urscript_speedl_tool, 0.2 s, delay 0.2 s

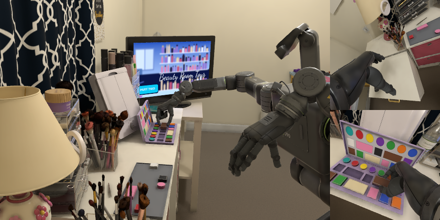R 8 535 1612, -4 91 -41, -99 0 10, 14, tips 15 26 124, 15 67 125, 7 44 64, -10 42 57, -22 42 52. L 226 340 726, 0 100 0, 97 0 24, 96, tips 15 12 123, 21 -106 124, 4 -106 125, -13 -107 122, -28 -104 102. Camera 568, 1 28 96, 100 -3 0

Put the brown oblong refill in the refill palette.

speedl(in_tool([-0.003, -0.001, 0.008, 0.00, 0.00, 0.00]), a=5) # right
rq_move(255) # right
set_thumb([-0.004, -0.022, 0.008]) # right
set_index([-0.002, 0.022, 0.009]) # right
set_middle([0.000, 0.000, 0.000]) # right
set_ring([0.000, 0.000, 0.000]) # right
set_little([0.000, 0.000, 0.000]) # right
speedl(in_tool([0.000, 0.000, 0.000, 0.00, 0.00, 0.00]), a=5) # left
rq_move(0) # left
set_thumb([0.000, 0.000, 0.000]) # left
set_index([0.000, 0.000, 0.000]) # left
set_middle([0.000, 0.000, 0.000]) # left
set_ring([0.000, 0.000, 0.000]) # left
set_little([0.000, 0.000, 0.000]) # left
